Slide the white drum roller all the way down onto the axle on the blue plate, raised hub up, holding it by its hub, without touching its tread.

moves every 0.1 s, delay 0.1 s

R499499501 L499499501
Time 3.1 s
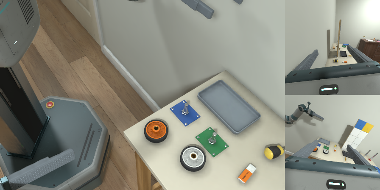C554 R478625296578520559562478425128e366669275 L557623411565509425427483434128e489677517

R505504506500501501500
R514512514500502502490
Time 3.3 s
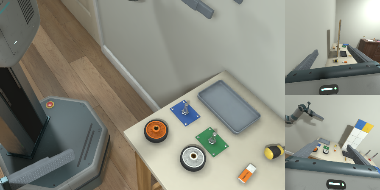C554 R478625296578520559562478425128e366669275 L557623411565509425427483434128e489677517

R525521523499503505500
R534529529499504507487
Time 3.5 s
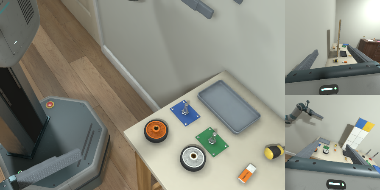C554 R482628299579522558561479424118e366669275 L557623411565509425427483434128e489677517

R539533533498506509500
R541535535498507511488
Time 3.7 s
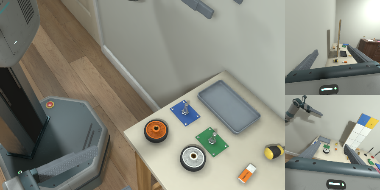C554 R488634304579526556560482422105e367667274 L557623411565509425427483434128e489677517

R539534534498507511500
R536532531498507511500
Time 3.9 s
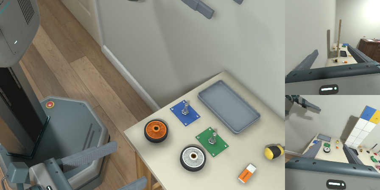C554 R496640310579532552558485420093e368663271 L557623411565509425427483434128e489677517

R531530527499507510488e524458482
R524523521499506508500
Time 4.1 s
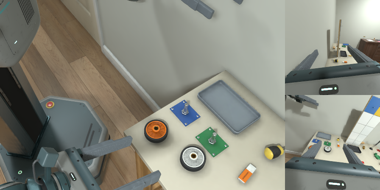C554 R502646315579538548556488418081e371655267 L557623411565509425427483434128e489677517

R517517515499504506500e522487494
R513513511499503505500e525510502
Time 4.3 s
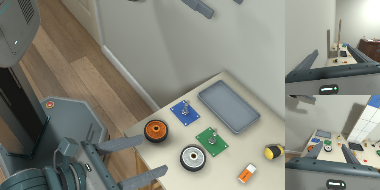C554 R507650319578542546554491416081e375648264 L557624411565509425427483434128e490677517

R512513511499503504500e534544515
R513513512499503504500e545573530
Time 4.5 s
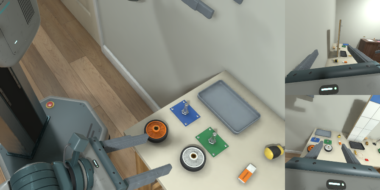C554 R509653321578545544553492415081e379648264 L557623411565509425427483434128e490677517

R515514513499504505488e558587545
R519518515499504506500e568585557
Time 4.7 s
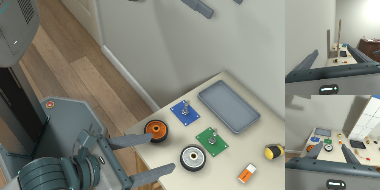C554 R511655322578546543552493415081e386660268 L557623411565509425427483434128e489677517

R523523518499505507500e571574563
R526527520499505508489e568558564
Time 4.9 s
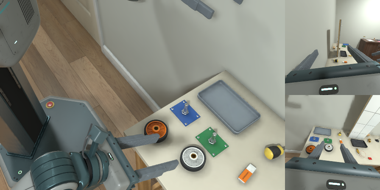C554 R515659325577550540549494413069e397676278 L557624411565509425427483434128e489677517

R530534523498506510500e562544562
R532540524498507511500e555535561
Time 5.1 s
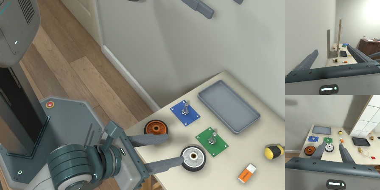C554 R520664328575554538547496412058e409687289 L557624411565509425427483434128e490677517

R533545524498507510500e547533566
R531545522498506508500e538530567
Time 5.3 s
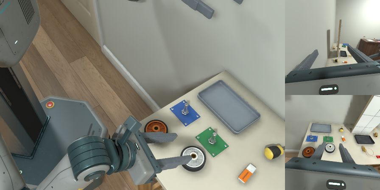C554 R526672333573559534544498410058e419694300 L557624411565509425427483434128e490677517

R526541518e523523553
R519533512499502503500e513517540
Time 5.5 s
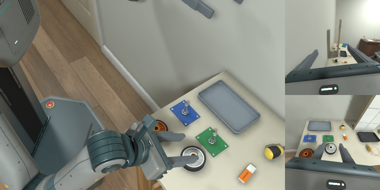C554 R530678336572562532541500409058e426700311 L557623411565509425427483434128e490677517

R510521505e506510523
R503509502
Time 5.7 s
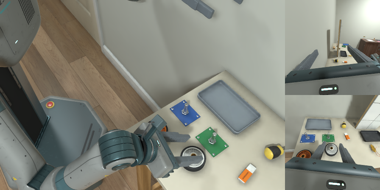C554 R535686339570564531540500409058e428703319 L557624411565509425427483434128e489677517

hold
hold
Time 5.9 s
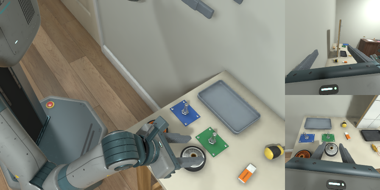C554 R536687339570564531540500408058e429704322 L557624411565509425427483434128e489677517

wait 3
R499498500
hold
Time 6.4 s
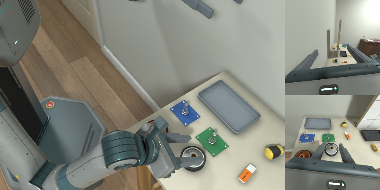C554 R536687339570564531540500408058e429704322 L557623411565509425427483434128e489677517

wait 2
R503505502500500500476
R506512504e503506515
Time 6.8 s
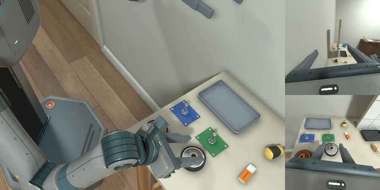C554 R536687339570564531540500408058e429704322 L557623411565509425427483434128e489677517

R507517504e504510524
R505517503e501509523 L499499501
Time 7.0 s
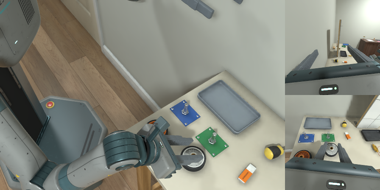C554 R537689339570564531540500408034e429705323 L557623411565509425427483434128e490677517

R503516502
R501514501
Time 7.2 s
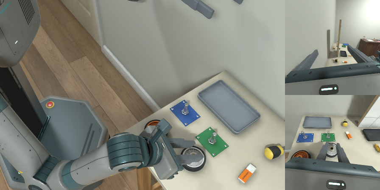C554 R538692340570564531540500408034e429707328 L557624411565509425427483434128e490677517

R499511500
R499508500
